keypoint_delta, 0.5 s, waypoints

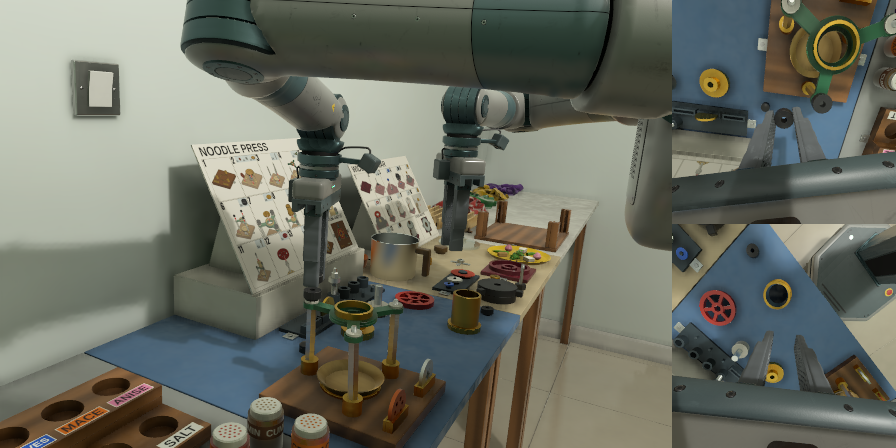R 237 259 1037, 1 100 0, 18 0 -98, 32. L -21 287 872, 0 100 0, -23 0 -97, 26. Base. Camera 449, 1 22 98, 100 -5 0

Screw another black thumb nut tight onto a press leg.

R500500500 L602480443516499525487499475 B500500500
